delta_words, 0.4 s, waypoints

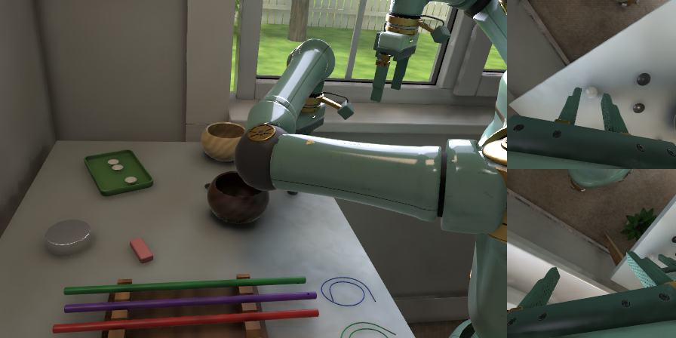R 312 262 889, 0 100 0, -59 0 -81, 110. L 126 407 803, 0 100 0, -58 0 -81, 34. Camera 437, 4 48 88, 100 -8 0

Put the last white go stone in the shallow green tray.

R right 0 L down 15 tipaway 0 close 18
